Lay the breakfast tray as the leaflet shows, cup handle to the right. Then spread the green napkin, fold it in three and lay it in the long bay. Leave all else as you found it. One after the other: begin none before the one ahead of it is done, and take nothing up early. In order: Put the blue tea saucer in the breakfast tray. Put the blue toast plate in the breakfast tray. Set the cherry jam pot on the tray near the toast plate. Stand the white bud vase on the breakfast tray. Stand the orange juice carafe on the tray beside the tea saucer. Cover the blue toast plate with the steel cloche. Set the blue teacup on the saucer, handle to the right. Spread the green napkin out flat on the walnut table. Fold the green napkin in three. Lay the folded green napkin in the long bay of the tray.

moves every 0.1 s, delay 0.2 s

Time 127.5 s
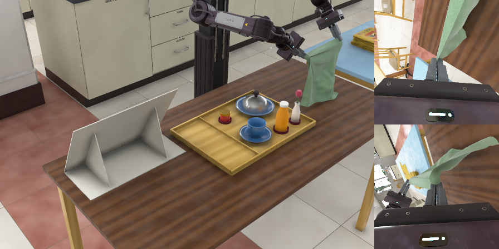C535 R623722680570560538443580478002e514678697 L673723720540577450439563549002e669657832

R473537531499496500500 L474537531504502501500
R473538531499496500500 L474538531504502500500
R473538530499496501500e485507522 L474538531503503500500
R472538531499496501500 L474538531503503500500
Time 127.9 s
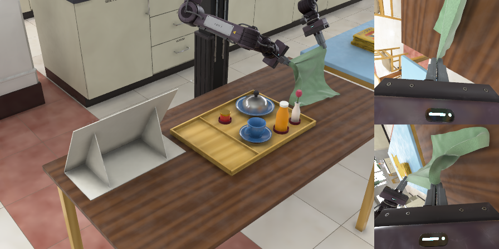C535 R611738695568561541445579474002e504681706 L662739734537580454441559555002e667656837

R473538532499496501500 L474538531503502499500
R473537531498496500500 L474537531502503499500
R473536530498496500500 L474535531502503499500
R474533529499497501500 L475532529502502499500
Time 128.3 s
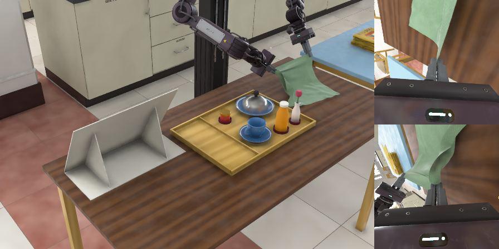C535 R600755709564562544446578469002e498683715 L651756748535582455444557560002e663661838

R476527527499497501500 L477527527502502499500e490512497
R478522524499497500500 L479522524502502499500
R480518521499497500500 L482518521501502499500
R483514519499497501500 L484515520501502499500
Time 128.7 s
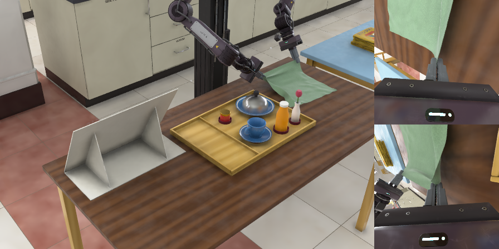C535 R590768721562563546447577465002e494683720 L641769760535583456447556563002e659666838

R487510514 L488510515
R491507509499498500512 L493506510501501499520
R495503504 L497503505
L499501502500500500500
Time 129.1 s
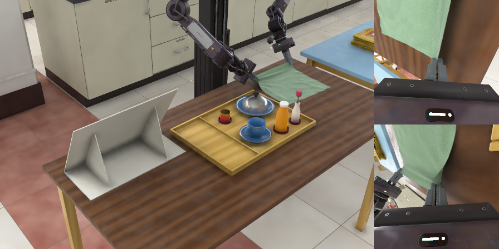C535 R585773728560564548448577463002e492683723 L636774766535583456449556565002e655668839

hold
L499499500
hold
hold
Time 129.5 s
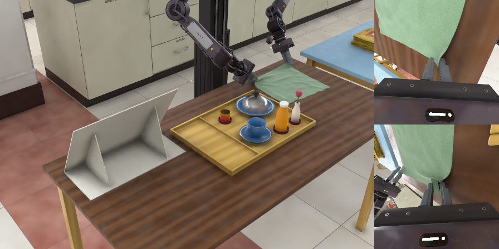C535 R584773728560564548448577462014e492682723 L636774767535583456449556565022e655668839

R497499498 L497499503
R494498496 L494498506501500501500
R489496493499499500500 L490497511503500502500
R486494491498497500500 L488495514504500503500
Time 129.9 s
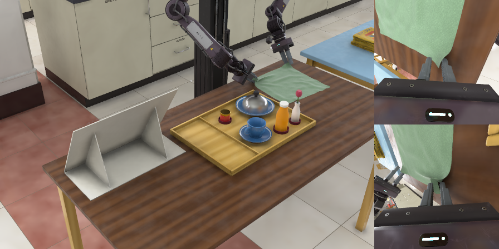C535 R583773727560564548448576462014e491682722 L635774768534583457448555565022e655668839

R487490493494491500500 L489492513507500505500
R490487496491485501500 L492489508509500508500
R494485498488480501500 L496487504510500510500
R496484500485477501525 L498486503511500510517
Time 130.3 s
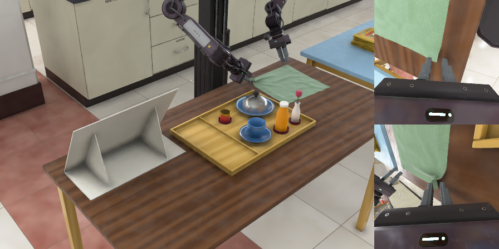C535 R578769724553569550453572449014e487679718 L630771773528590465445544570022e658664843

R498486502484476501500 L499486502511500509500
R499490504484476501500 L499489501510500508500
R501494505485476501500 L500493499508500506500
R503498505485476501500 L501497498506500505500
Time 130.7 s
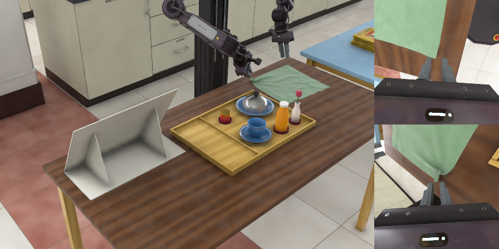C535 R577763724533581547475556421014e489677711 L630765773516597480440525576032e662658845

R505500506484476501500 L502498497505500505500
R505501506484476501500 L503499497505500504500
R505501506485476501500 L502499496504500503500
R505500505485476501500 L502499496504500504500
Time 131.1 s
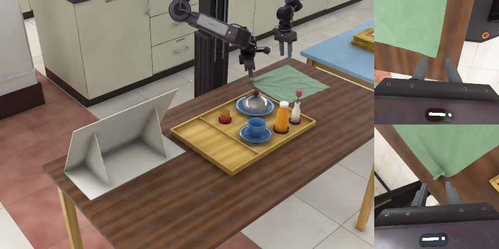C535 R579763726516592536507535407039e496678706 L631764772509599489439515578039e661660843

R505500504484476501500 L502499497505500504500
R506500504484476501500 L502498497505499504500
R506500504485477501500 L502498496504500503500
R505500504486480501500 L502499496504500503500
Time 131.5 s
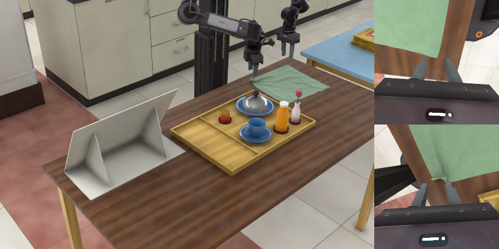C535 R582764728504599516541513410039e505680704 L632764770504600495438506578039e660664839

R504500503489485501500 L501499497503500502500
R502500502493490500500 L500499499502500501500
R500499501497495500500 L499499500501500501500
L499499500
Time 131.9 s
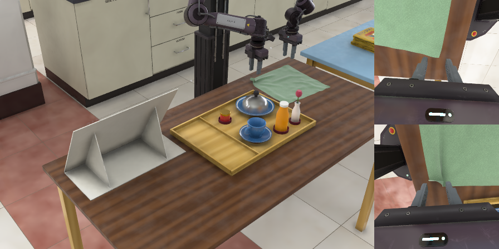C535 R584764729500600500561500421039e511682704 L633764769501600500438500578039e659666836

hold
hold
R502506501500500500497 L498505499500502499500
R506512501 L497512497499504499500
R509518502 L497520496498505499500
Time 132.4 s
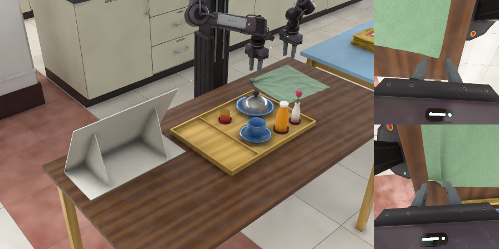C535 R584764729500600500562500422039e512682704 L633764769500600500438500579039e659667836

R511523502 L496524495498506498500
R507522501 L496522496
R504517501 L498517499499502499500
R501512500 L498511500
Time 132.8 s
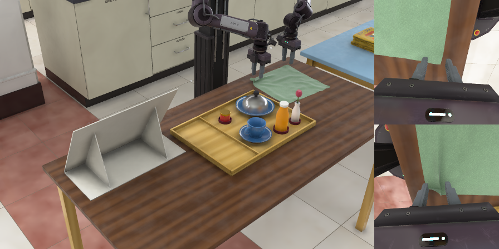C535 R589773730499600500563500422036e517683704 L632773767502600498444503583039e657669833

R499507501500500499528 L498506501
R499503501 L499503500
hold
hold
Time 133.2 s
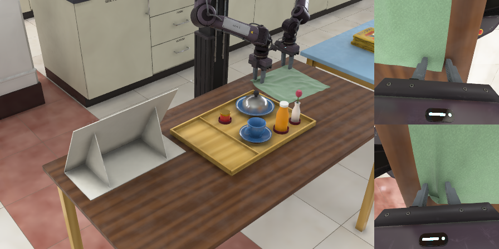C535 R589777730500600500563500422035e518682704 L632777767502600498445503584039e657670832

hold
hold
hold
R496502499
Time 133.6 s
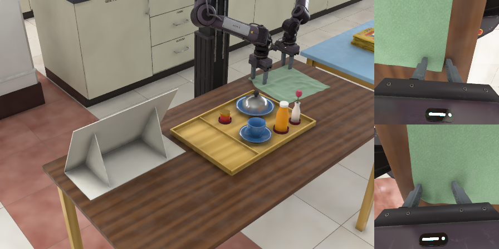C535 R590777730500600500562500422063e519683704 L632777767502600498445503584039e657670832

R494502498
R491502495
R489502493
R488502491
R488502491
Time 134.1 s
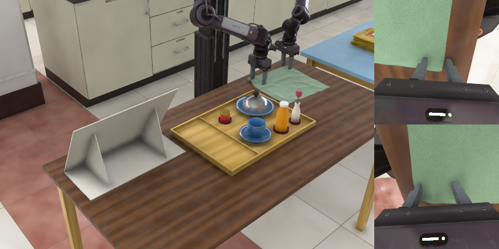C535 R588777728500600500562500422064e516682703 L632777767502600498445503584039e657670832

R488501490
R489501491
R491501493
R493501496
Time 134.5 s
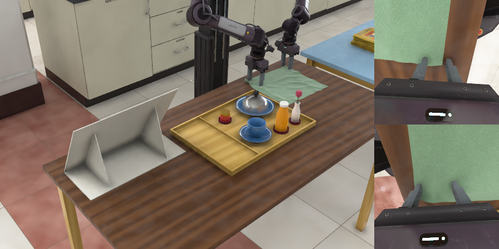C535 R584777725500600500562500422064e513680701 L632777767502600498445503584039e657670832

R495499498 L499500500
R495495499 L499496501
R496488504500501500500 L499490501500500500500
R496483510500503500475 L499484501500501500500
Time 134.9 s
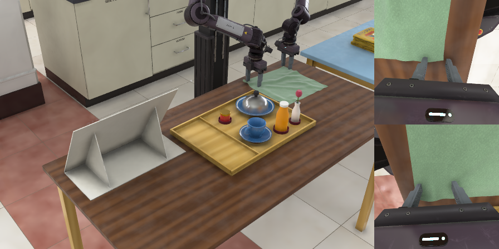C535 R582777723500600500562500422064e511680700 L632777767502600498445503584039e657670833

R497480516500506500500 L499479502501502501500e506493501
R497480520500508500500 L498478502502502501500e506494499
R498485517500507500500 L499483501
R498490511500505500500 L499489501501501501500
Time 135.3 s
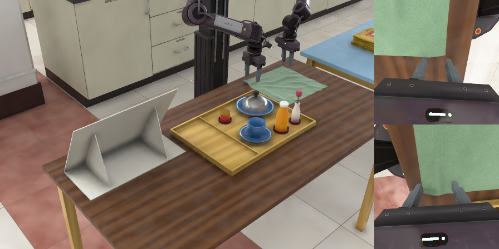C535 R581769729500600500557500418060e508680703 L631769767501600499447502585039e659667833

R498495505 L499494500
hold
R499500500
hold
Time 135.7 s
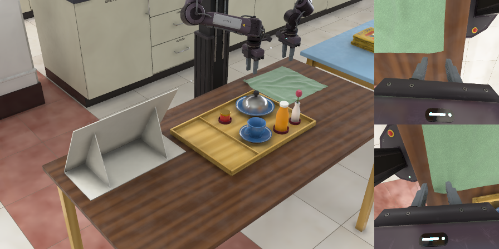C535 R580765733500600500552500415039e507681705 L631765767500600500448500585039e660667834

hold
hold
R499500501
R499500502
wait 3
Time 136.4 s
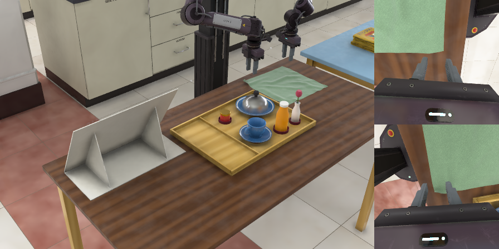C535 R580765733500600500552500415039e507681706 L631765767500600500448500585039e660667833

R498504499499499500500 L496504499500499499500
R496509498499498499500 L492509496499497499500
R493515496498496499500 L487515494498496499500
R492520495498495499500 L485519492498496499500
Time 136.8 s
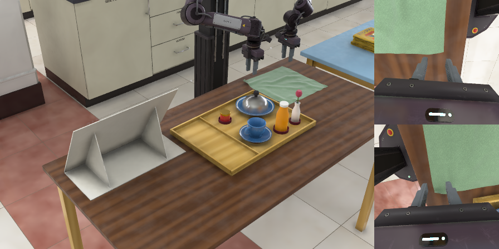C535 R580767733501600499553499415039e507681704 L630768766501600500446501584039e658668833

R494520496499496499500 L487519494499496499500
R496516497499498499500 L492517496499497499500
R498511499 L496512499
R499507500500500499490 L498506500499500500491
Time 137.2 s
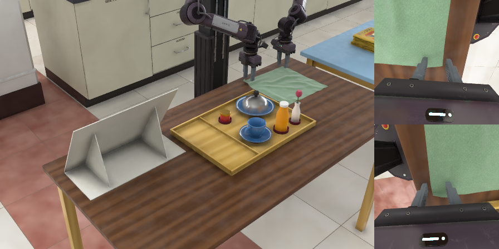C535 R577776731502600497558497419039e508679701 L625776764502600498442503581039e655673830

L500502500
R500502501500500500481 L500502500500500500481
R500502500 L500502499
R502502498499501499476 L501502499500500500471
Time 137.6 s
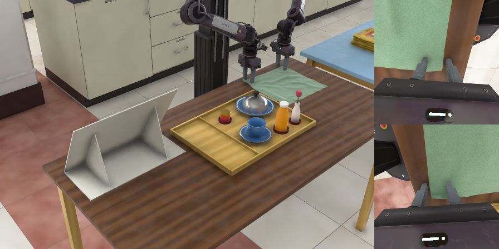C535 R577777731502600498559497419034e508679701 L625777764502600498441503581039e654673830

R500502499 L501502498
R498502500500500500495 L501501498499500499461
R499502500500500501495 L502501498
R500502499 L501501499
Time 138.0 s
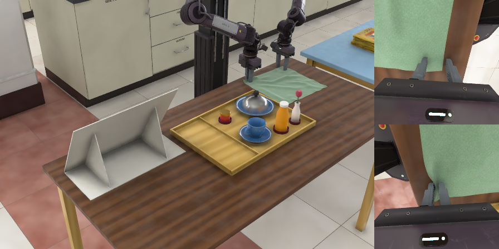C535 R578777730503600497558496419002e508679701 L625777763502600498442503581030e654673829

R500502499500500500500 L501502499
hold
hold
hold
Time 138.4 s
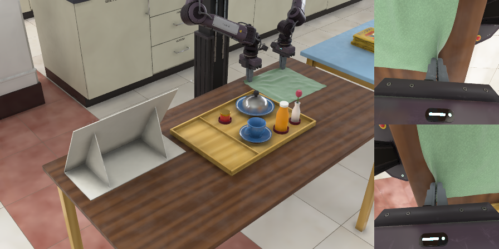C535 R578777730502600497558496419002e508679701 L625777763502600497442504581002e654673829

R498500500 L500500501
R498499500 L500499501
R499497500 L500497500
R499496501 L499496500
hold
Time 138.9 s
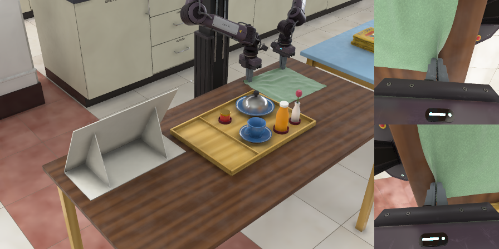C535 R578777730502600497558496419002e508679701 L625777762502600497442504581002e655673829

hold
hold
hold
R501495498502500501500 L501495499501500501500
R502489496504500503500 L503489497503500503500
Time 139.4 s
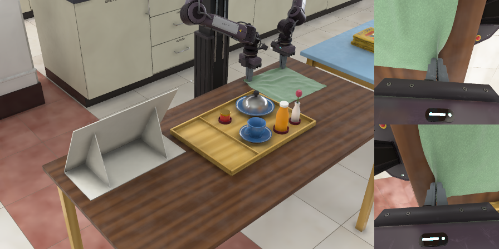C535 R578776730502600497558496419002e508679701 L625776763502600497442504581002e655673829

R506482491507500505500 L507482492507500506500
R511477484510500507500e522506502 L512477487510500508500
R516478477512500509500e538503495 L517478479513500509500e501509453
R520483472513500511500e551494484 L520484474515500510500e509501436
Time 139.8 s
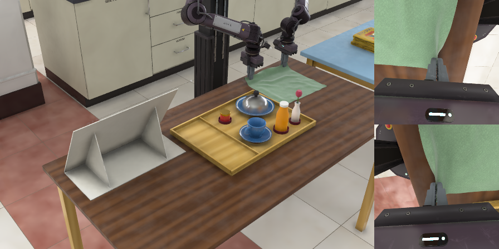C535 R580770727497600505558506419002e512681702 L628770760496600504442495581002e654675824

R522496471513500511500e558484478 L521495472514500510500e512491429
R521507471512500510500e559479481 L520507473512500509500e508485430
R517515477509500507500e553480489 L517515477509500507500e501485438
R513518483505500504500e544486500 L513517483505500504500e492489449
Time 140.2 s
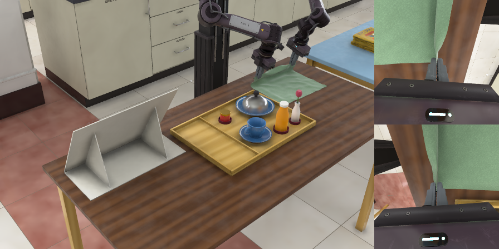C535 R589766715483595524556530422002e534675694 L636766748482595524444470577002e657673796

R508515488502500502500 L509515490502500501500
R504509494501500500512 L504510496501500500512
R500505499 L501504499
L500501500
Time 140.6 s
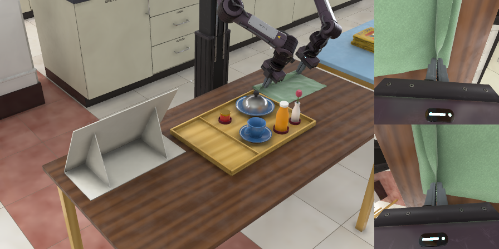C535 R594773707477592532554539425002e548671695 L641774741477592532446461575002e653670781

hold
R500499500
hold
hold
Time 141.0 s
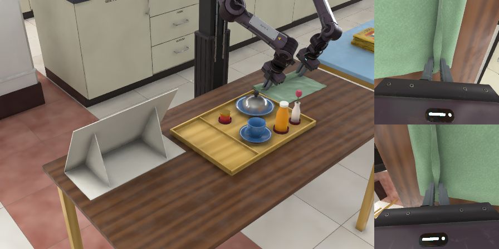C535 R594774707478592532554539425014e548671695 L642774741477592532446461575014e652670780

hold
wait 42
R499499500
R501499498 L501498499
R503498495 L504497495
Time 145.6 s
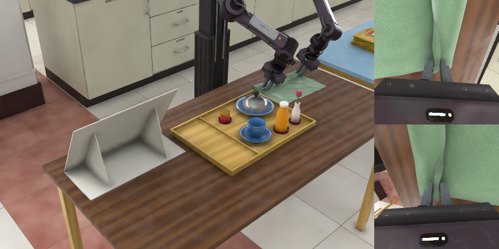C535 R594774707478592532554539425014e548671695 L642774741477592532446461575014e652670780

R506494491498500499500 L507494490498500499500
R510490487497500498500 L510490487496500497500
R512485482494500495500 L513485484494500495500
R514482479490500493525 L516482481491500493525
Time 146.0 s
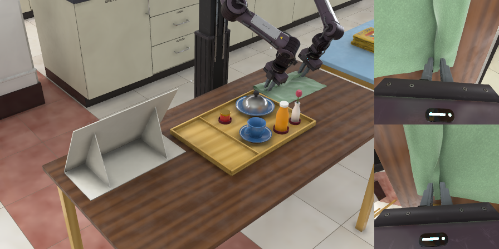C535 R597772703479593530554537424014e550670694 L645772737479593529446464576014e653668778

R517486474488500491500 L519485476489500491500
R520492470488500491500 L522491472488500491500
R520496468489500491500 L524496470488500491500
R520498469489500492500 L524499472489500491500
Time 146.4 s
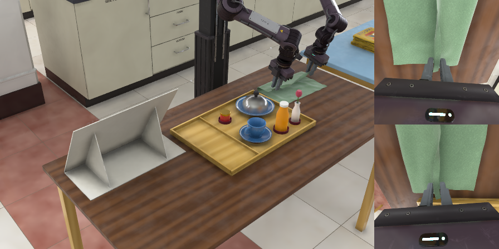C535 R605767691490599514557517420018e544667688 L653767726490598514442483580025e659666783

R515499477492500494500 L518500479492500494500
R509499486495500495500 L511499487494500496500
R503499493497500497500 L505498494
L500498499499500499500
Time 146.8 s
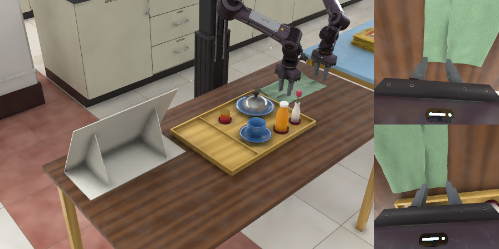C535 R611766680499600501558502419039e543666686 L661767715499600501442498581039e660665783

hold
L499500501
R500499501500500500474 L499500501500500500474
R500500502 L498500501
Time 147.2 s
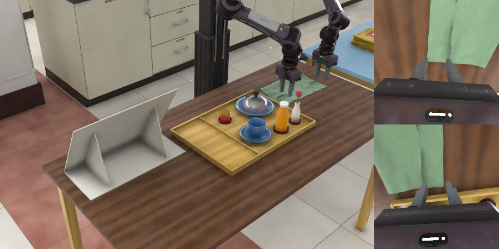C535 R612766679500600500558500419039e543666686 L661766715500600500442500581039e660665783

R500501504 L497501502
R501504507501501501500 L495503503501501500500
R502505510501502501500 L493505503502502501500
R502506511501502501500 L493506503502502501500
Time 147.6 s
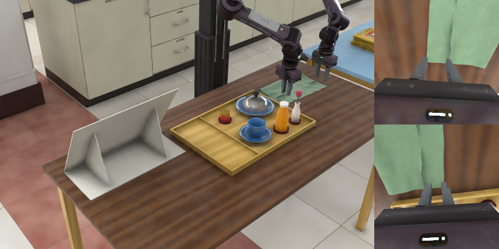C535 R612767681500600501558501418013e544666687 L660767715499600501442499581025e659665783

R502507510501502501500 L493507503501502501500
R502509509501502501500 L494510503
R501512507501501501500 L495512502501501501500
R500513504 L497513502
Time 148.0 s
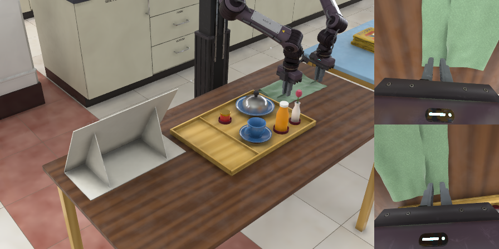C535 R614771685498600503555503417013e548668690 L658771716498600503444496583013e657666781

R499513501 L498512500
R499509500 L499510501
R499505500500500500540 L499506501499500499540
R499502501500500500540 L499502502500500499540
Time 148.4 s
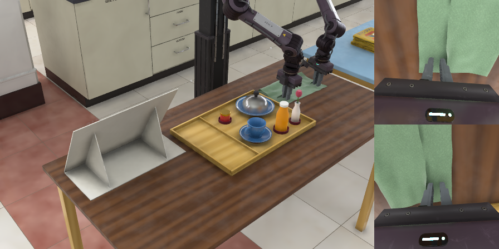C535 R614777685497600503555504417013e551669694 L657777716497600504445495583013e653667777

R499502501500500500540 L499502502500500500540
R499502501500500500540 L500502502500500501540
R499501501500500500540 L499502502501500501540
R498502500500500500540 L500502501501500500540
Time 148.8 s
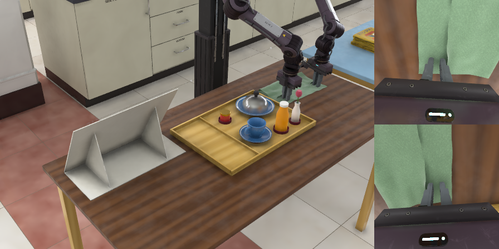C535 R614777686498600503555504417027e552669694 L657777716498600503445496583025e654667778

R498502500501500500540 L500502501500500500533
R498502500501500501532
hold
hold
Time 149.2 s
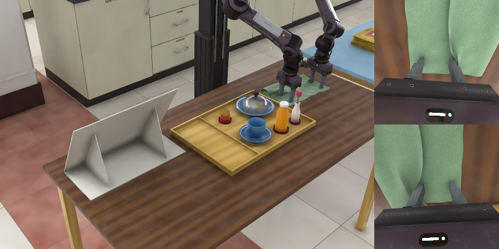C535 R614777686498600503555504417053e552669694 L657777716498600503445497583061e654667778

hold
hold
hold
hold
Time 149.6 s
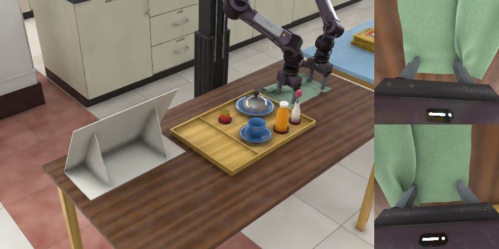C535 R614777686498600503555504417084e552669694 L657777716498600502445497583072e654667778

hold
R498498500 L500498502
R498493499 L501493501
R499485493500500500500 L504485497
